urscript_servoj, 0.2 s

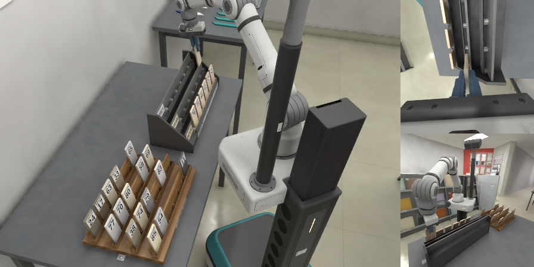R joints -10 45 71 -8 73 50, 681 82 222, -12 -17 -98, 59 78 -21, 6. Torso joints 591. Base. Camera -706 648 1113, 66 -28 -69, -38 -92 1
servoj([-0.1815, 0.7847, 1.2355, -0.1471, 1.2775, 0.8799])
rq_move(241)
set_torso([0.591])
set_base([0.000, 0.000, 0.0000])

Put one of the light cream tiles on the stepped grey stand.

servoj([-0.1768, 0.7926, 1.2608, -0.1490, 1.2447, 0.8806])
rq_move(254)
